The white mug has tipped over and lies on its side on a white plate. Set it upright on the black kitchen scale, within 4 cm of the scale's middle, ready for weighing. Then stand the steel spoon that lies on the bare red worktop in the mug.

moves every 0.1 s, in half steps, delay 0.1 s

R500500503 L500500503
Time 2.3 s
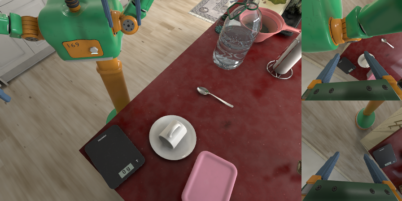C559 R372617323500600501600500506080e351571366 L476593379500600500600500506080e508560409

L500500500500498500500
L497500488499490504500
L494500468500476510500e504498478
L492504444502458514500e506498462
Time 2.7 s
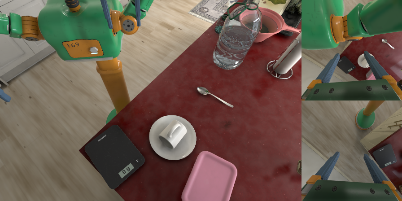C559 R372617323500600501600500506080e351571366 L475593377498600500599502512080e507560408

L493510420503442520500e507500450
L498518396506426522500e509504442
L507530378509410522500e510508430
L519548366511400518500e513516427
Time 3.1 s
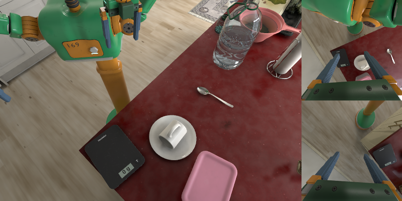C559 R372617323500600501600500506080e351571366 L474596357483599500582514556080e509560398

L534570363514392515500e514526425
L553590367514386508500e513536427
L569606379514386501500e514544432
L582620399515390496500e513548440
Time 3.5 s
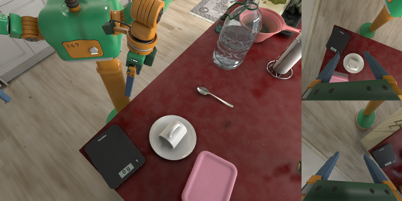C559 R372617323500600501600500506080e350571366 L483612328475597496514508599080e511565381

L589624422512400491500e511550448
L591618446510412487500e510548460
L585604467506426485500e509544469
L572586482505440484500e505536476
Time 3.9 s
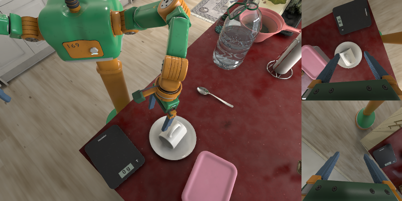C559 R373617323500600501600500506080e350571367 L502638312484598493446497584080e514576369

L553562493502458487500e503526482
L531536499502476491500e502516491
L512514501499490494500
L502502501
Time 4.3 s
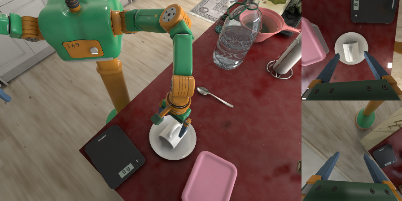C559 R373617323500600501600500506080e350571367 L512650310493600494426499567080e515582365

hold
hold
hold
hold
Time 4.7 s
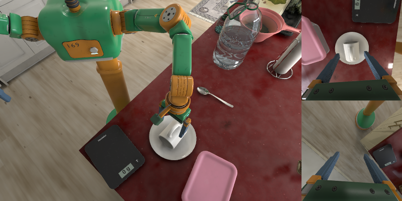C559 R372617323500600501600500506080e350571367 L512650310494600493426500567080e515582365

L499500504
hold
L499498504
hold
